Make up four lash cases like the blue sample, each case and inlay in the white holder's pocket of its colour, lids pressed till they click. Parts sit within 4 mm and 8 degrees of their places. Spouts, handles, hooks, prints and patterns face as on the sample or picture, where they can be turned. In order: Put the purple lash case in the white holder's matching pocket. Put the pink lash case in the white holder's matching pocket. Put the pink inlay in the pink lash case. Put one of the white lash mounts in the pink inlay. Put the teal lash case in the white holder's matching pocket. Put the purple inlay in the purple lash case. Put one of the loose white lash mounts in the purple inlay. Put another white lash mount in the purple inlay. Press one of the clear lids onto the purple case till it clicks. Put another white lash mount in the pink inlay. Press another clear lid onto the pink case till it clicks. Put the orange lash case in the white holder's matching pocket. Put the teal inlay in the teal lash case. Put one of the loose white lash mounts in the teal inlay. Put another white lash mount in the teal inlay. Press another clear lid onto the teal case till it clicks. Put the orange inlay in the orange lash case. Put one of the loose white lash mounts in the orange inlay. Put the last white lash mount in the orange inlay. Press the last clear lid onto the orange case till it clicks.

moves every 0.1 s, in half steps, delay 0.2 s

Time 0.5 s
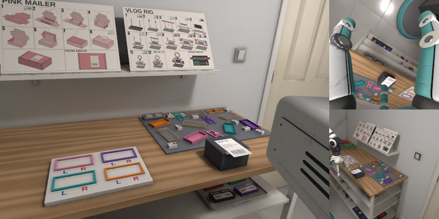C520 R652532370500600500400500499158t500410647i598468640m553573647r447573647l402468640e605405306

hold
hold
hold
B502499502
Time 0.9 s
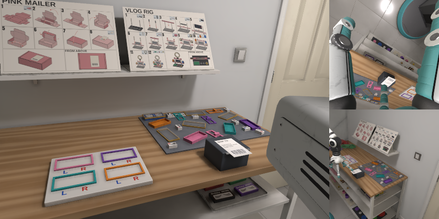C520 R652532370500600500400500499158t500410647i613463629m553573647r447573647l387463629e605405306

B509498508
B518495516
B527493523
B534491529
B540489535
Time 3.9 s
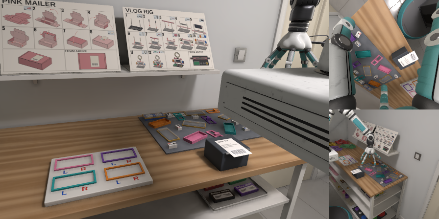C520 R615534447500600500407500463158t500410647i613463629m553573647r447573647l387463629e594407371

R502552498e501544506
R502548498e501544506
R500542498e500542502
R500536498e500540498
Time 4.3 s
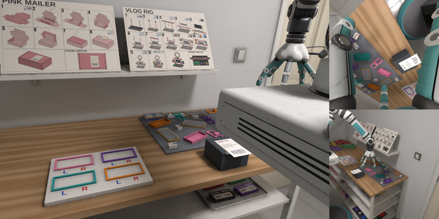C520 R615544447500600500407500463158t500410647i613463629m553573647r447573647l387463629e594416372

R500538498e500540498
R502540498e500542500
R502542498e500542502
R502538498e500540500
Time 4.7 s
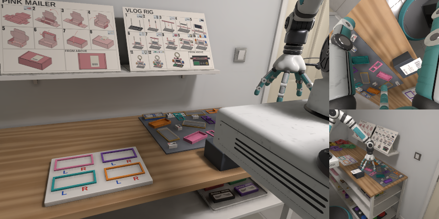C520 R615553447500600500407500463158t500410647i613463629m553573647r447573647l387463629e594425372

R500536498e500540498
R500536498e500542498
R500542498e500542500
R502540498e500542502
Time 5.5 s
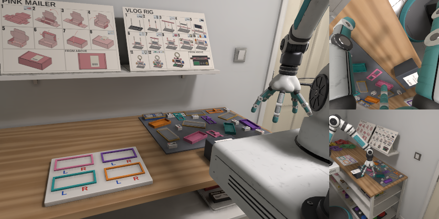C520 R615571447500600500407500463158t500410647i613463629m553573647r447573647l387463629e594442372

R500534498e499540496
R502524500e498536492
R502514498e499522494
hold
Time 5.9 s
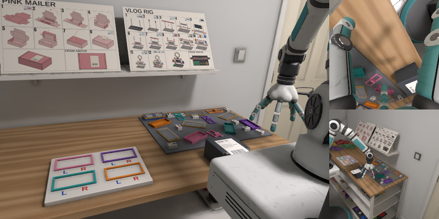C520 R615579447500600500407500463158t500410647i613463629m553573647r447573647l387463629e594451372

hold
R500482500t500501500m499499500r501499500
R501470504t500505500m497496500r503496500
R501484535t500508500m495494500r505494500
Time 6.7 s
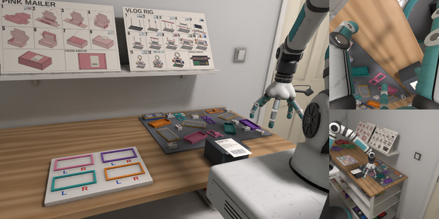C520 R615578455500600500407500464147t500418647i613463629m548566647r452566647l387463629e595456375

R500528615502504500500t500505500m494491500r506491500
R502528614502504500500t500506500m494491500r506491500
R502530614502504500500t500507500m494491500r506491500
R501530610502504502500t500508500m493491500r507491500
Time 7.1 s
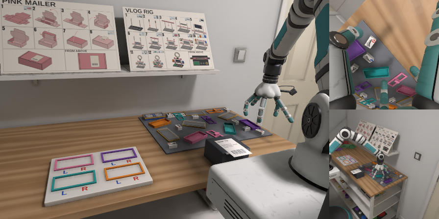C520 R615585480500600499406500467123t500428647i613463629m540555647r460555647l387463629e597468395

R501530600502504502500t500508500m493491500r507491500
R500530574t500508500m493491500r507491500
R500528545t500508500m493491500r507491500
R500514520t500508500m494491500r506491500
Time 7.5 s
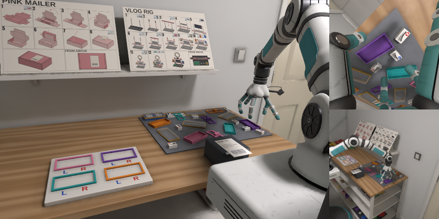C520 R616591503500600499405499469100t500437647i613463629m533545647r467545647l387463629e599488412

Rt500509500m497495500r503495500
R500496498502502500500t500510500m497496500r503496500
Rt500511500
Rt500505499m496495499r504495499
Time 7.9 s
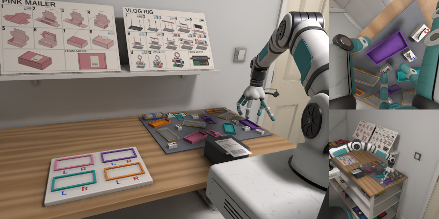C520 R616595510500600499405499470077t500447647i613463629m526535647r474535647l387463629e599495417

Rt500517495i497501502m490487495r510487495l503501502
Rt500503500i500501500m500501500r500501500l500501500
Ri501500499m503504501r497504501l499500499
R501496496
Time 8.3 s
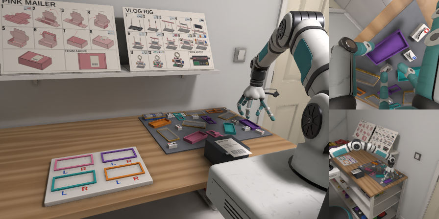C520 R615595510500600500404500470059t500459646i612463630m521529646r479529646l388463630e599495416

hold
hold
hold
R496510501
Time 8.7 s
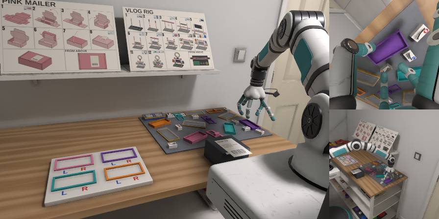C520 R616595510500600500404500470064t500460647i613464629m524533647r476533647l387464629e599495416

R492524502502502500500
R494534501
R498534498
R500530498
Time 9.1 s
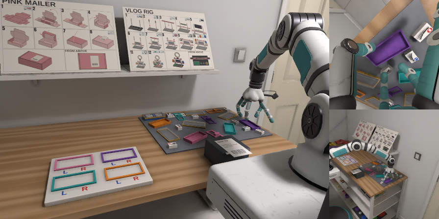C520 R615599510500600500404500471065t500460647i613464629m524533647r476533647l387464629e599496417

R500524498
R500518498
R500510498
hold
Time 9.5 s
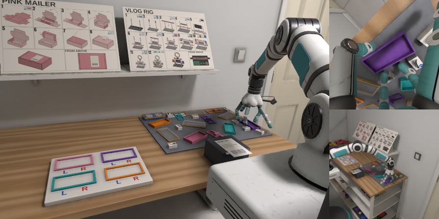C520 R615605510500600500404500471065t500460647i613464629m524533647r476533647l387464629e599499419

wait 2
Rt500504500m498497500r502497500
Rt500507500m496494500r504494500
Rt500510500m494492500r506492500
Rt500505500
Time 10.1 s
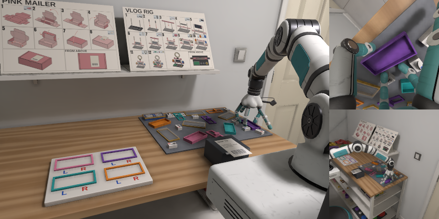C520 R615606510500600500404500471064t500460647i613464629m523532647r477532647l387464629e599500419

Rt500503499i498500502m499498499r501498499l502500502
Rt500503498i494502505l506502505
hold
Ri495502504l505502504
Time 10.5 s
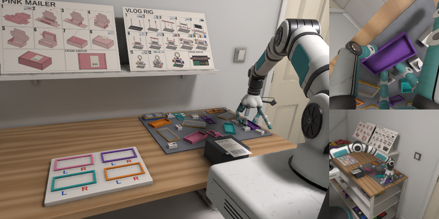C520 R615606510500600501404500471053t500465648i613463629m520528647r480528647l387464629e599500419

Ri495502504l505502504
hold
Ri496501503m500498499r500498499l504501503
R502488498
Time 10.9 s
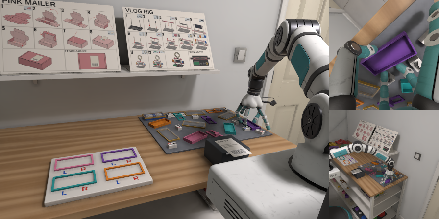C520 R615606510500600500404500471054t500465647i605466635m520529647r480529647l395466635e599500419

R500472498
R490454492500504500500
R470438482500510500500
R440442468500520500500
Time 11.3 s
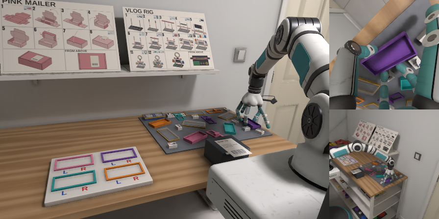C520 R615603510500600500404500472054t500465647i603467637m520529646r480529646l397467637e599499418

R410462452500528502500
R392484444500534502500
R387494441500536502500
R387498441500538502500
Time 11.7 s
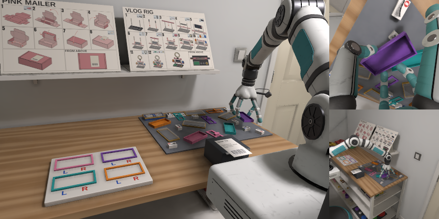C520 R600593503499600501401499488054t500465647i603467637m520529646r480529646l397467637e593487412

R389498440498538502500
R389498440499536504500
R387498441501536504500
R387498441501538504500
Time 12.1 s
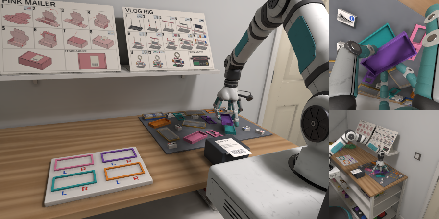C520 R575593490499600502401498516054t500465647i603467637m520529646r480529646l397467637e583476404

R389498440499538504500
R389498440499536504500
R389498440499536504500
R389498442499538504500
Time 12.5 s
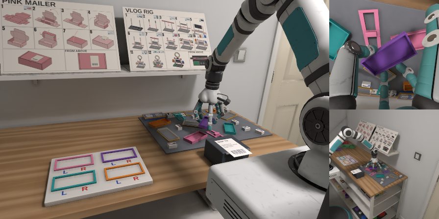C520 R551593478497600503409496542054t500465647i603467637m520529646r480529646l397467637e573470397

R389498442499538504500
R389498440499536504500
R389498442499536504500
R389498442499536504500
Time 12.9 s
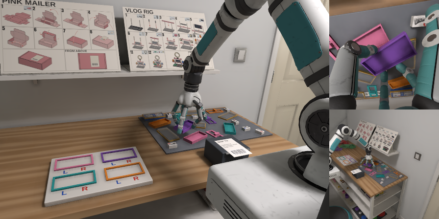C520 R526593465496600504425494565054t500465647i603467637m520529646r480529646l397467637e563468391

R389498442499538504500
R391498440499536504500i499500501m501498500r499498500l501500501
R394498435499532504500
R399498430499526504500
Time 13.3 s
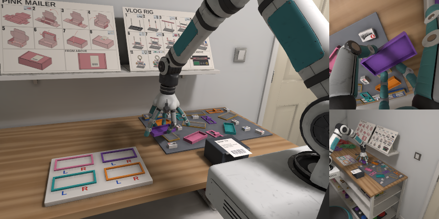C520 R501593453495600505445493584054t500465647i603467637m520529646r480529646l397467637e553468386

R402498423499520504500
R409500419499514504500
R418502415
R435510426
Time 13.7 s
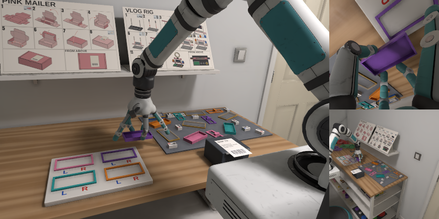C520 R479593438494600505461493592054t500465647i602467638m521529646r479529646l398467638e544469380

R458520448
R480520474
R494508491
hold
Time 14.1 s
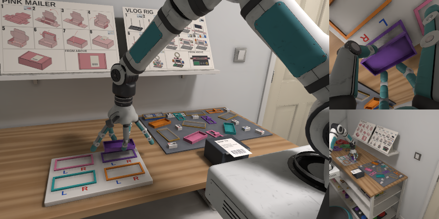C520 R466597424493600505463493593054t500465647i602467638m521529646r479529646l398467638e537471374

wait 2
R502498500
hold
R504498499
R504498501
hold
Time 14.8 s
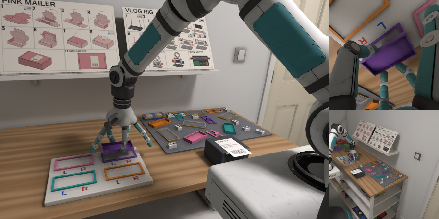C520 R466598424493600505463493593054t500465647i602467638m521529646r479529646l398467638e536472374

hold
hold
R503512495
R505526493500502500500
R503524495
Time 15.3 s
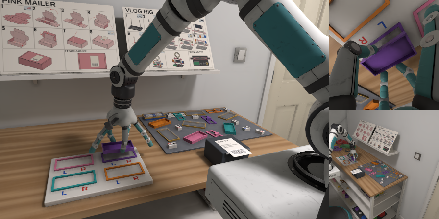C520 R466598424493600505463493593054t500465647i602467638m521529646r479529646l398467638e536472374

R504512499
R506504501
R508500500
R506500499501500496500
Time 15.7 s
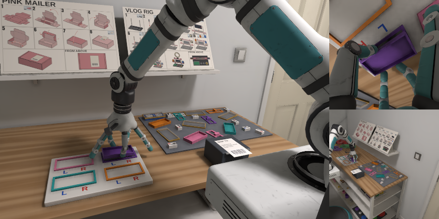C520 R466602424493600505464493593054t500465647i602467638m521529647r479529646l398467638e534474375

R502500498503500493500
R501500494503500493500
R503498493500500498500
R503500497491500498500
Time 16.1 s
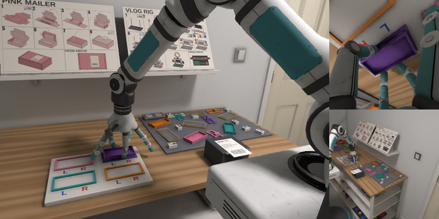C520 R467603424496600506463493593054t500465647i602467638m521529647r479529646l398467638e533474375

R502502502487500495500
R500502502489500496500
hold
hold
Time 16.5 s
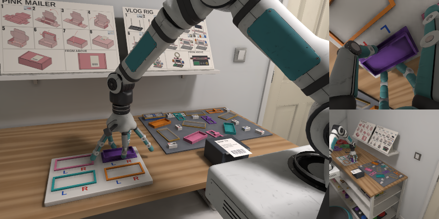C520 R467604423499600501463499593054t500466646i602467638m521529647r479529647l398467638e532476377

R503498497500500500500
Rt500502499m500498499
Rt500501500m500499500r500499500
Rt500499500m501500500r499500500
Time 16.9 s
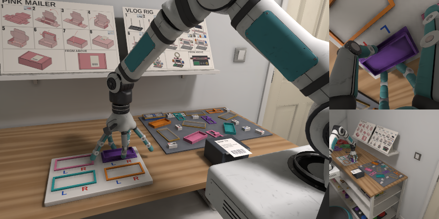C520 R467604423499600499463501593054t500466646i602467638m521529647r479529647l398467638e532477377

Rm501501500r499501500
Rt500499500
R502498500t500498500m501501500r499501500
Rt500497500m502502500r498502500
Rt500497500
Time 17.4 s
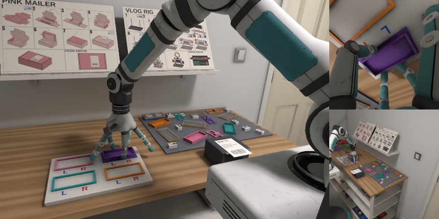C520 R467604423500600499463501593057t500465646i602467638m522531647r479530647l398467638e532477377

Ri504499497m501501500l496499497
Rt500498500i507498494l493498494
Rt500499500i508497493l492497493
Ri507498494l493498494
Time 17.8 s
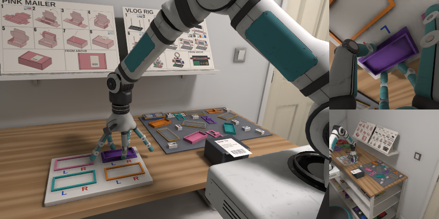C520 R467604423500600499463501593062t500462647i603466637m523532647r477532647l397466637e532477377

Ri505498496l495498496
hold
hold
R504480499t500497500m502502500r498502500
R506462501t500493500m504505500r496505500
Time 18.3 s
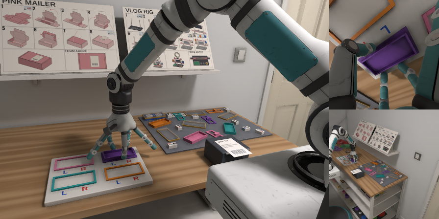C520 R467604423500600499463501593063t500461647i612463630m523532647r477532647l388463630e532477378

R525452511500496500500t500490500i500500499m506508500r495508500l500500499
R547454527500492500500t500493500r496506500
R573464546500490500500i501500499l499500499
R596480555500488500500m501501500
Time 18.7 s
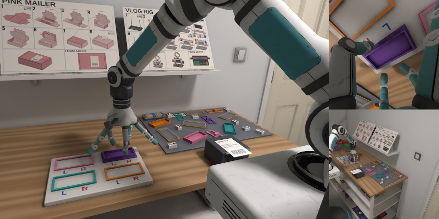C520 R469598424500600499462501593075t500454647i612463630m526536647r474536647l388463630e535474376

R605492559502486500500i502499498l498500498
R605498561502484500500i504499496l496499496
R603498562502484498500
R603498562500486498500l498499498
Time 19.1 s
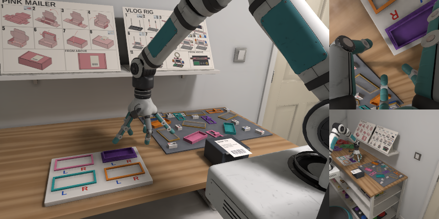C520 R487593435499600499454500589082t500451647i610464632m529540647r471540647l390464632e545468379

R603498562500486500500l498499498
R605498561502484500500l496499496
R605498561502484500500l496499496
R603500560502486498500
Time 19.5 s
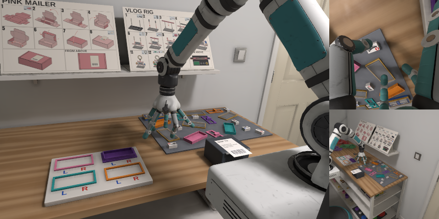C520 R509593449499600499444501583082t500451647i611464631m529540647r471540647l390464632e554466384

R599508559502486498500
R589518552502488500500
R563528536502492500500
R534534517
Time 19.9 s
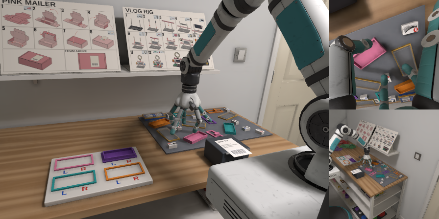C520 R531594462500600500435500576082t500451647i611464631m529540647r471540647l389464631e563467390

R513522505
R504508499500498500500
hold
R502498498500500500500
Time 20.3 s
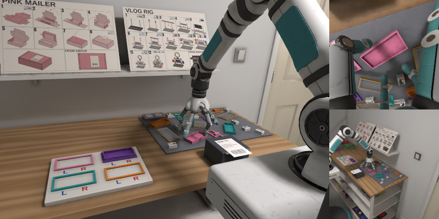C520 R540600467500600500432500574082t500451647i611464631m529540647r471540647l389464631e566470395

R502500498t500502500i502499498m499498500r501498500l498499498
R503516495t500505500m497496500r503495500
R504530491t500509500m495493500r505493500
R505530493t500510500m493491500r506491500
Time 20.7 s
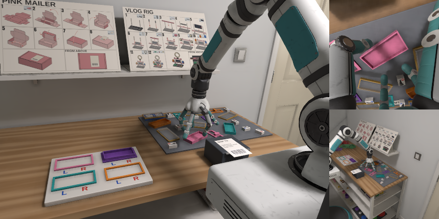C520 R540601467500600500432500573081t500452647i611464631m529539647r472539647l389464631e565470395

R503518495t500511500m493490500r507491500
R502506498t500511500m493490500r507490500
R502500500t500508500r505493500
Rt500503498i500501500m498498498r502498498l500500499
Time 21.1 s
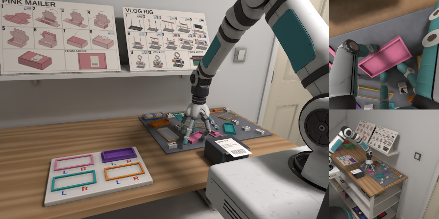C520 R540606466500600500432500573056t500464647i612464630m522529647r479529647l389464631e565472397

Ri498501502r501498498l502501502
Ri497501503m499498498l503501502
Rt500503499m500498499r500498499l502501502
R502494500i498500502
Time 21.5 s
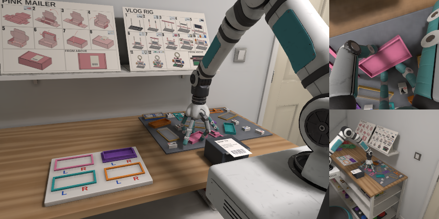C520 R540607466500600500432500573053t500465646i609465632m520528646r480528647l391465633e565473397

R502480498l504501503
R499462496l501500501
R483446489500502500500
R463440479500504500500m500498500l501500500
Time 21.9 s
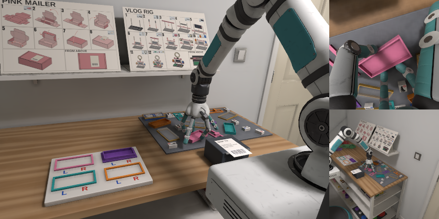C520 R540604466500600500432500573054t500465646i606465635m520528646r480528646l394466635e565472396

R433454463502506500500i501500499l501500500
R409474450502510500500
R396490443502510500500l503501502
R394496443502510502500
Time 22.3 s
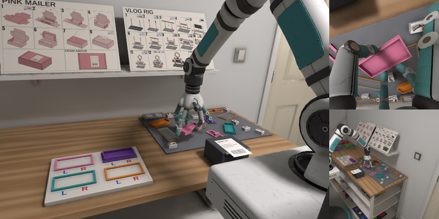C520 R529594460500600501435499576054t500465646i605466636m520528646r480528646l395466636e563467389

R394498443502510502500
R396498445500510502500
R396498443500510502500
R396498443502512502500
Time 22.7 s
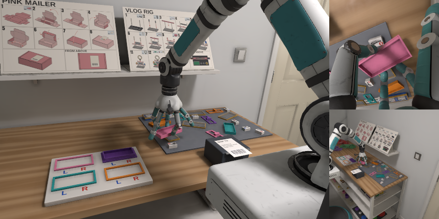C520 R506593448501600503441498581054t500465646i603466637m520528647r480528646l398466637e554466383

R396498443502510502500
R396498445502510502500
R396498445502510502500
R396498443500510502500
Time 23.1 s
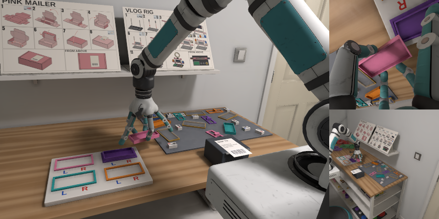C520 R482593436501600504447497585054t500465646i603466637m520528647r480528646l398467638e544469379

R394496443500510502500r499497500
R396498445502510502500
R396498445502510502500
R396500445502510502500
